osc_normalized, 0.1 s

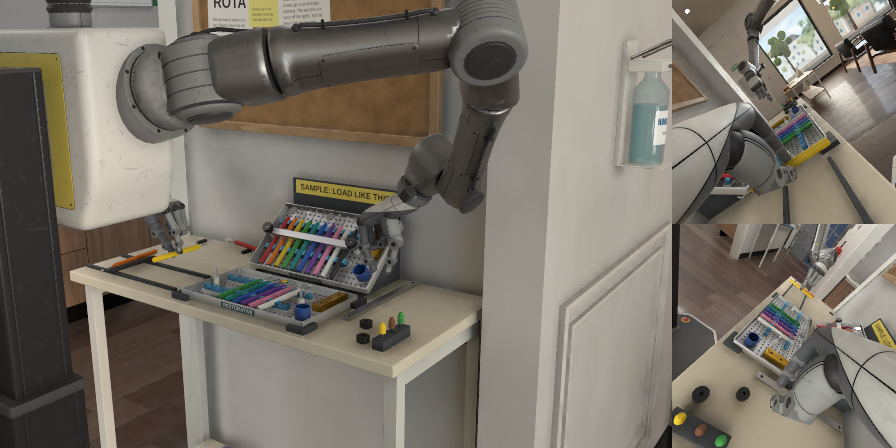R 473 -270 117, 0 0 -100, 0 100 0, 6, tips 16 33 134, 18 62 135, 7 48 68, -11 46 60. L 427 239 75, 0 -44 -90, 0 90 -44, 0, tips 17 -39 134, 17 -62 135, 7 -48 72, -11 -44 63. Camera -645 -1021 545, 77 59 -25, 60 -80 -1

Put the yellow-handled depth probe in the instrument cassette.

[0.000, 0.001, 0.000, 0.000, 0.000, 0.000, 0.90, 0.000, 0.000, 0.000, 0.000, 0.000, 0.000, 0.000, 0.000, 0.000, 0.000, 0.000, 0.000, 0.009, -0.152, 0.009, 0.000, 0.000, 0.000, 1.00, 0.001, -0.007, 0.000, 0.000, 0.000, 0.000, 0.000, -0.001, -0.011, 0.000, 0.000, 0.000]
